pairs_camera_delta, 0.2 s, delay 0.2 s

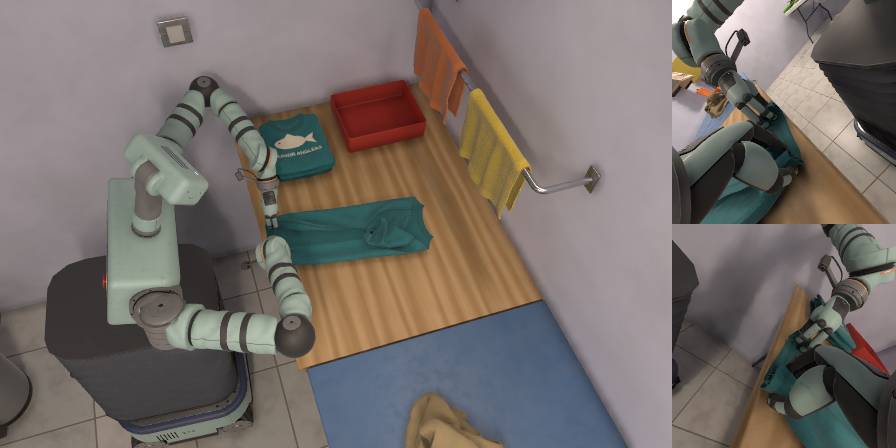R -176 97 1707, 0 57 82, -5 -82 57, 16, tips 13 28 103, 18 54 105, 3 58 105. L -194 -5 1778, 1 57 82, -25 -79 56, 7, tips 14 -33 102, 18 -51 104, 3 -55 104. Base. Camera 2265, 0 -57 -82

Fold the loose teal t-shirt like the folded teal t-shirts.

R: position x=+1 y=+2 z=+1 rotation rx=-0.2 ry=-0.1 rz=+0.0 grip=-16 thumb thumb_x=+1 thumb_y=+10 thumb_z=-3 index index_x=+0 index_y=-7 index_z=-2 middle middle_x=+0 middle_y=-4 middle_z=-1 | L: position x=+0 y=-1 z=+3 rotation rx=+0.1 ry=-0.2 rz=+0.1 grip=-7 thumb thumb_x=+0 thumb_y=-7 thumb_z=-2 index index_x=-1 index_y=+6 index_z=-2 middle middle_x=+0 middle_y=+5 middle_z=+0 | base forward=+0 left=+0 turn_left=+0.0
